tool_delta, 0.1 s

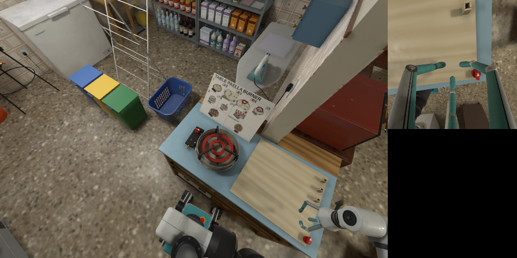R 536 886 -18, -2 100 1, 24 2 -97, 41, tips 0 -27 200, 24 14 200, -23 14 199. Base. Camera 1799, -1 88 48, 100 1 0

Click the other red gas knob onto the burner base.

R504579508499501483500t500500500i499500500m500500500 B500500500
